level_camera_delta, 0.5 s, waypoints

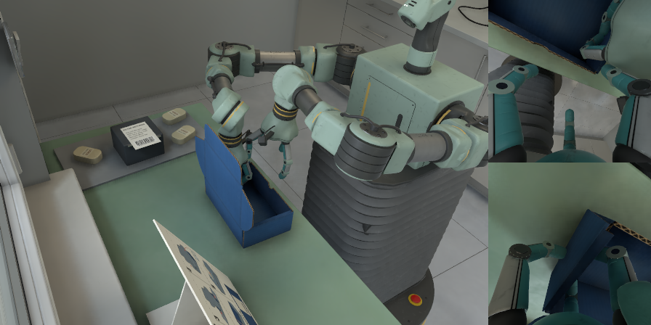R -10 828 920, 0 100 0, 41 0 -91, 7, tips 0 -14 131, 8 8 130, -6 8 131. L 100 743 935, -14 99 5, -99 -14 5, 107, tips 0 62 146, 53 -31 147, -53 -31 146. Base. Camera 839, 2 63 78, 100 -4 0

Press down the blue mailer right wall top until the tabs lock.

R500501500500500500493t500505498i498496498m502494497 L496511507500495500501t500500500i500500500m500500500 B500500500
